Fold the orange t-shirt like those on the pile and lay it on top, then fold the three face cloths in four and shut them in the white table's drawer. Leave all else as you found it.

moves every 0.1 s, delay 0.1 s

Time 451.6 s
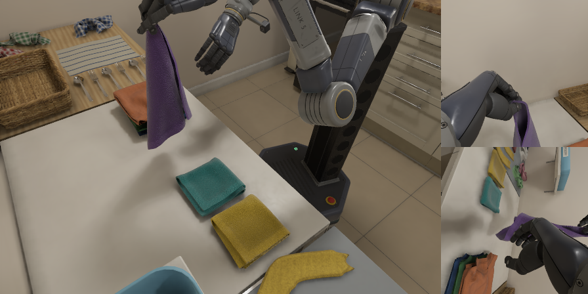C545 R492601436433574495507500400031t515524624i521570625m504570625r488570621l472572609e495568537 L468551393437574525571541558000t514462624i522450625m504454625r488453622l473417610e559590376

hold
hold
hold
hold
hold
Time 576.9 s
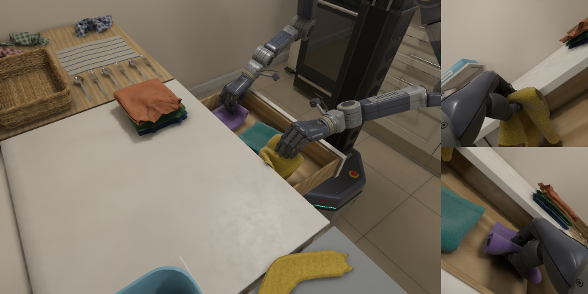C545 R514674478478595480429470436003t515532625i522551626m503551626r487548622l472583610e592629567 L547650400435569468562572531003t516464625i521445627m501447626r488456620l473452609e673618425

R506502504504500495500
R506502503504500496500
R503501502
R501500501501500499500t506547474
hold
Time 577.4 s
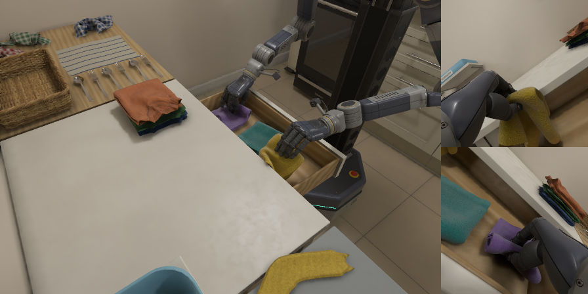C545 R517676479484598486428479434003t515532625i522551626m505551626r487548622l472583610e592630566 L547650400435570468562572531003t516464625i521445627m501447626r488456620l473452609e673618425

hold
hold
hold
hold
L501499500
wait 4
R501499501t505543478i496475487m500486492r500501500l500499500 L502499502500500499500
R500498501501500499500t502525489i498491495m499499496r500509500l500497500 L504499504
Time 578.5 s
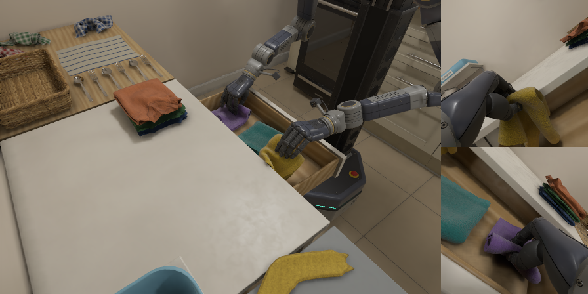C545 R517676479485598486427479434003t515532625i522551626m505551627r487548622l472583610e592630565 L547650400435570468562572531003t516464625i521445627m501447626r488456620l473452609e673617425

R500498500502500498500t500500498i499514501m499511498r500519501l500496500 L506499505500500499500
R500498500502500498500t500488499i499517499m498517499r500521501l500496500 L507499505501500498500
R500498500501500498500t500485500i499521499m500517499r501513499l500496499 L507499505501500498500
R500497500501500498500t500484501i500517498m500516500r501509498 L507499505501500498500
R500498500502500498500t500494501i500507500m500507500r500505499 L507499505501500498500
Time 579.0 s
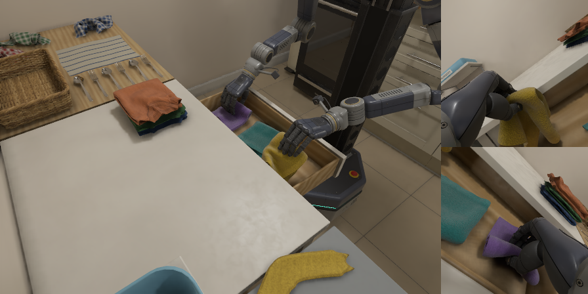C545 R517675479488599489427483434027t515525624i521567626m504567625r487569623l472577610e592630563 L550650402438572469564570532003t516464625i521445627m501447626r488456620l473452609e675616425

R500498500502500498500t500500501i501500500 L507499505501500498500
R500498501t500503500r500502500 L507499504
R500498501501500499500i500498500m500499500 L505499504501500499500
L503498503
L501499502500501499500
